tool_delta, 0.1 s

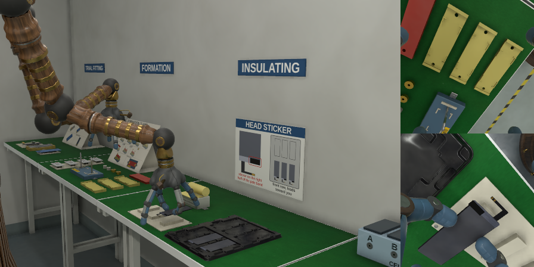R -110 532 1550, 8 99 7, -59 -1 81, 40, tips 0 -31 164, 117 0 177, 1 29 165, -119 0 176. L -445 369 2140, 0 100 0, 34 0 -94, 195, tips 0 110 179, 110 0 179, 0 -110 179, -110 0 179. Camera 591, 0 15 99, 100 0 0

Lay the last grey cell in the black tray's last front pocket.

R499449500500498500485t500510494i500500500m499483490r500500500 L500500500500500500500
